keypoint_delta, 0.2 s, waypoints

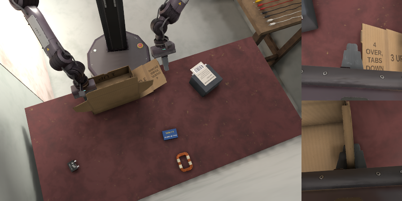R -262 1133 405, 15 92 -37, -93 0 -37, 9. L 115 1065 568, 23 77 -60, -94 2 -33, 0. Base. Camera 1975, 3 94 35, 100 -3 0

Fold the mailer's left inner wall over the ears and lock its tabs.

R499506502494499494510499500 L502523497503500502503501503 B500500500
